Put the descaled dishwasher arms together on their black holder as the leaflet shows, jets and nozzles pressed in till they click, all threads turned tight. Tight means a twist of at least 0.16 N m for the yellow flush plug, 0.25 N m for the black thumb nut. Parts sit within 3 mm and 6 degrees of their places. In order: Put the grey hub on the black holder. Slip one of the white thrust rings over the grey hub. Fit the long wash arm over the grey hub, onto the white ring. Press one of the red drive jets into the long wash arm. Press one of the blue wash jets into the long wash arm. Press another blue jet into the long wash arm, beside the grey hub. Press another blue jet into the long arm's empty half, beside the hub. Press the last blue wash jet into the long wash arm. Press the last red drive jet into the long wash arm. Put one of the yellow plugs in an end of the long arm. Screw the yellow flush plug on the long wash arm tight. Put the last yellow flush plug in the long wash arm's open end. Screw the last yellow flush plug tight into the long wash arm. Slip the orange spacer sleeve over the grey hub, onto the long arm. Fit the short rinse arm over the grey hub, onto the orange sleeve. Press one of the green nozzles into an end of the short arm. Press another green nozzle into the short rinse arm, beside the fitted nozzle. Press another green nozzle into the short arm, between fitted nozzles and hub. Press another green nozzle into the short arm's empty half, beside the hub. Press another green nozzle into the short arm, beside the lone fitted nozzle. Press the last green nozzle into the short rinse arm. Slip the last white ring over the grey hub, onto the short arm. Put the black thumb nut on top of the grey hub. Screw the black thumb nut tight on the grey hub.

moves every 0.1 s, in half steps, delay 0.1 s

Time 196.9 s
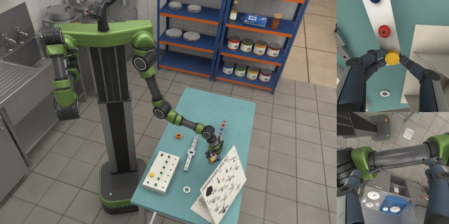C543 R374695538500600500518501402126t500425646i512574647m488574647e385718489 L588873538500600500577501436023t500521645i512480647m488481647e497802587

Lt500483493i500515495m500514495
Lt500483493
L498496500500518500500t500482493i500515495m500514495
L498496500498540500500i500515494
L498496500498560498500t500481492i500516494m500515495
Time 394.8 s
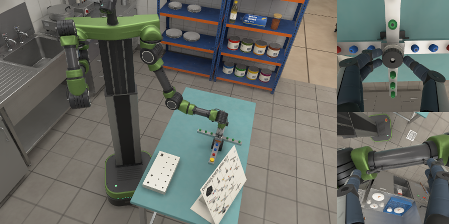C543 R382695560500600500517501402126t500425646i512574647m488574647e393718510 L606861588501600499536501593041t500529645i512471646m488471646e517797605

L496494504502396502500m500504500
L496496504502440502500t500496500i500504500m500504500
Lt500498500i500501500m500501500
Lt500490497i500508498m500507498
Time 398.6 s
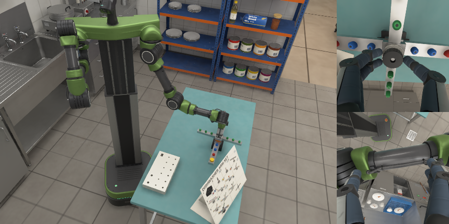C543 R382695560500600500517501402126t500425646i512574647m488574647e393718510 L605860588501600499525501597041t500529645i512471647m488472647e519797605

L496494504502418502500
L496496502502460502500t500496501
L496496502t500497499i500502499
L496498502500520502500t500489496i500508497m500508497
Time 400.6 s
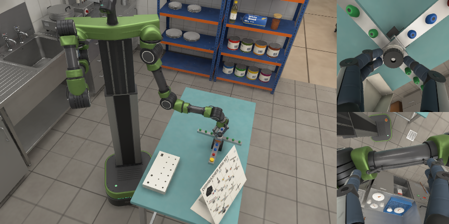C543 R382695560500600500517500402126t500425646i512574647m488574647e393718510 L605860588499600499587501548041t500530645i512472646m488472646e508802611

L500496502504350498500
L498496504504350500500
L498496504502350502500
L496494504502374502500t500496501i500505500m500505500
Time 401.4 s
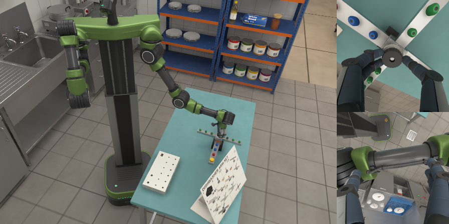C543 R382695560500600500517500402126t500425646i512574647m488574647e393718510 L605860589500600501479500598034t500526646i512475647m488475647e529790602

Lt500482493i500514495m500515495
Lt500487496i500511497m500511497
Lt500491497i500508498m500509498
L496496500500506500500
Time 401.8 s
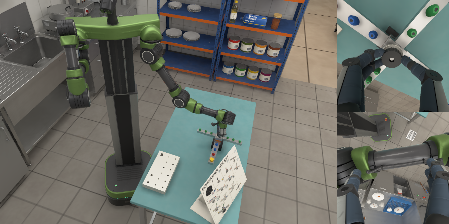C543 R382695560500600500517500402126t500425646i512574647m488574647e393718510 L605860589500600501478499598031t500524645i512476646m488476646e529790602

L498496500500544500500t500492498m500508498
L498498500500590500500
L498498502500626500500
L498498502500644500500
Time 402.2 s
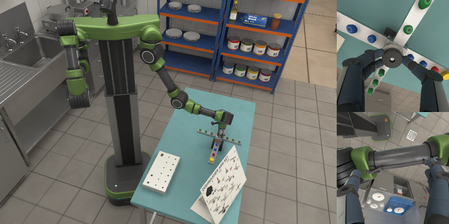C543 R382695560500600500517501402126t500425646i512574647m488574647e393718510 L605860588500600500506500600032t500525645i512476646m488476646e526792602

L498498502500648498500t500489497i500508498m500509498
L498498500500650498500t500488496i500509497m500510497
L498498500500650498500t500487496
L498498500500644496500t500490497i500507498m500507498
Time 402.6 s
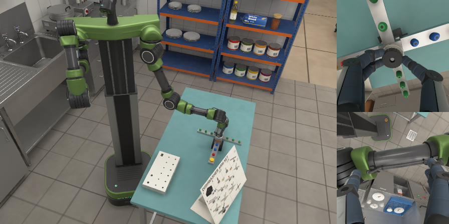C543 R382695560500600500517501402126t500425646i512574647m488574647e393718510 L606860588499600500576501565031t500525645i512477646m488477646e513799607

L498496500500604496500t500497499i500502499m500502499
Lt500501500i500499500m500499500
Lt500502500i500498500m500498500
L498496500498498498500t500503500i500497500m500497500
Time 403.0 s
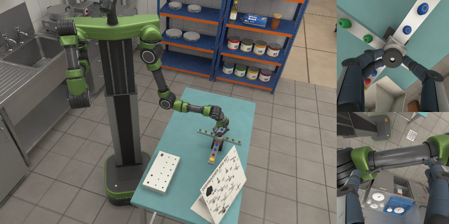C543 R382695560500600500517500402126t500425646i512574647m488574647e393718510 L606860588500600501599500515034t500527645i512475646m488475646e506803612

L496498502498456500500t500503500i500497500m500496500
L496498502498410500500i500497500m500497500
L496498504500374500500m500498500
L498498502502358500500
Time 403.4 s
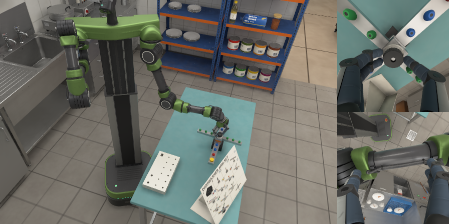C543 R382695560500600500517501402126t500425646i512574647m488574647e393718510 L605860588500600499591501541041t500530645i512472646m488472646e507802611

L500496504502352500500m500499500
L500496502502350500500i500499500
L498496504502350500500
L496496504504358500500t500497500i500504500m500504500
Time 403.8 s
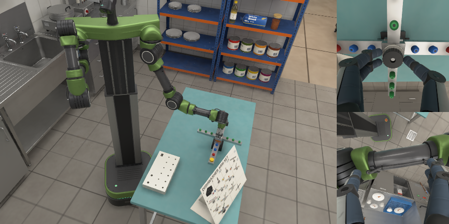C543 R382695560500600500517501402126t500425646i512574647m488574647e393718510 L605861588500600499533501594042t500530645i512471646m488471646e518797605

L494494505504396502500t500496500
L496494504502440502500i500504500m500505500
L496496502500474502500t500499500i500501500m500501500
L496496502500498502500t500491497i500507498m500507498
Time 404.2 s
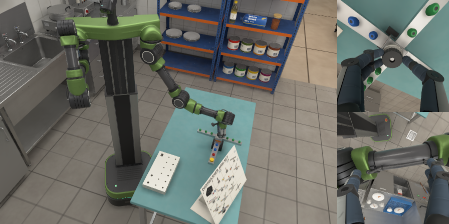C543 R382695560500600500517500402126t500425646i512574647m488574647e393718510 L605860588500600501479500598035t500527645i512474646m488475647e528791602

L498498502500544500500t500481494i500514496m500514496
L498498502500590500500t500476491i500519494m500519494
L498498500500626500500
L498496500500644500500m500519494
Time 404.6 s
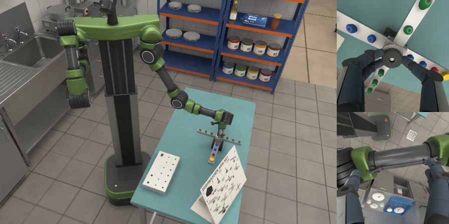C543 R382695560500600500517500402126t500425646i512574647m488574647e393718510 L605860589500600500505500600030t500524644i512477646m488476646e526792602

L498496500500650498500t500479492i500517495m500517495
L498498500500652498500t500480493i500516495
L498498500500650498500t500481493i500515495m500516495
L498498500500642496500t500486496i500511497m500512497
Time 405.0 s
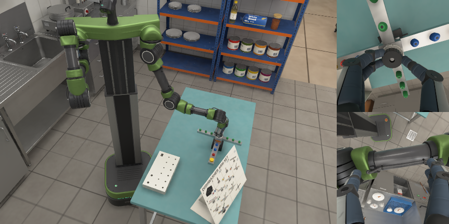C543 R382695560500600500517501402126t500425646i512574647m488574647e393718510 L606860588499600500576501565030t500524644i512477646m488477646e513799607

L498496500500604496500t500495499i500504499m500504499
Lt500501500i500499500m500499500
Lt500502500i500498500m500498500
L498498500498498498500t500502500i500497500m500497500
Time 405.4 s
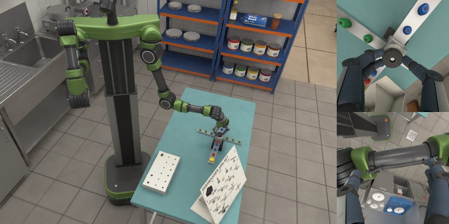C543 R382695560500600500517500402126t500425646i512574647m488574647e393718510 L606860588500600501599500516034t500526645i512476646m488476646e506803612

L496498502498456500500m500497500
L496498502500410500500t500501500i500498500
L496498502500374500500
L498498504502358500500
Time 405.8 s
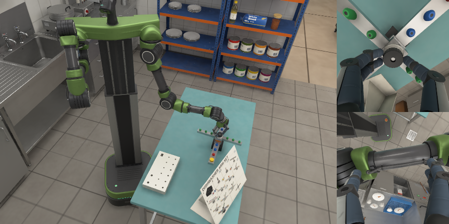C543 R382695560500600500517501402126t500425646i512574647m488574647e393718510 L605860588499600500591501542039t500529645i512473646m488473646e507802611

L500496504502352498500t500500499
L498496504502350500500t500499499
L498496502502350500500i500499500m500499500
L496494502502358500500t500498501i500504500m500504500
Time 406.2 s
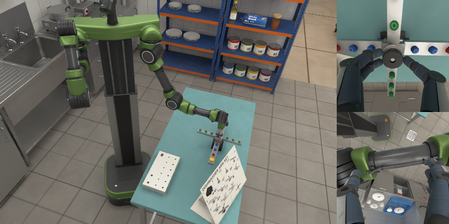C543 R382695560500600500517500402126t500425646i512574647m488574647e393718510 L605861588500600499532501595039t500528644i512473646m488472646e518797605

L496494504502396502500
L496494504502440502500t500497501m500504500
Lt500499500i500501500m500501500
Lt500490497i500508498m500508498
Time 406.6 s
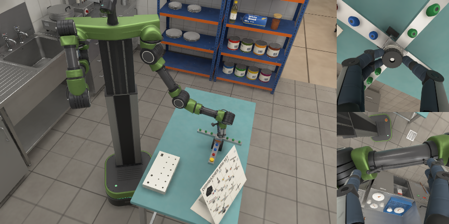C543 R382695560500600500517500402126t500425646i512574647m488574647e393718510 L605860588500600500478500598034t500527645i512475646m488475647e528791602

Lt500481493i500515495m500516495
L498498502500498500500t500478491i500518494m500519493
Lt500481493i500517495m500518494
Lt500483494i500515495m500517495
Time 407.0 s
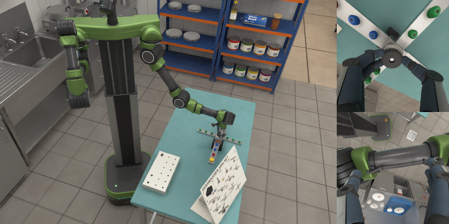C543 R382695560500600500517500402126t500425646i512574647m488574647e393718510 L605861589500600500476500597030t500524644i512477646m488476646e529790602

Lt500481494i500517495m500518495
L498496502500526500500t500482494i500516495m500517495
L498496502500570500500
L498498502500612500500t500485495i500513496m500514496
L498498502500636500500t500489497i500510497m500511497
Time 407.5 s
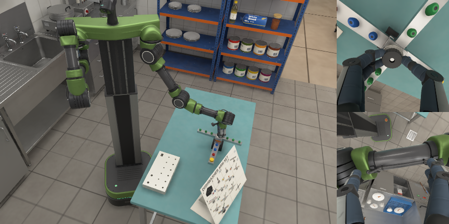C543 R382695560500600500517501402126t500425646i512574647m488574647e393718510 L605860588500600500488500599030t500524644i512477646m488476646e528791602

L498496500500646498500
L498496500500648498500t500487496i500511497
L498498500500650498500t500485496i500512497m500513497
L498498500500650498500t500483495i500513496m500514496
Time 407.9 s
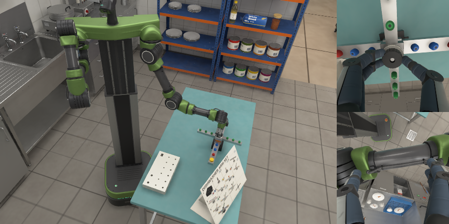C543 R382695560500600500517500402126t500425646i512574647m488574647e393718510 L605860588499600499560501580031t500525644i512477646m488477646e515799607

L498496500500624496500t500492498i500507498m500507498
L498496500500580496500t500500499i500499500m500499500
Lt500501500i500498500m500498500
L498498500t500502500i500497500m500497500
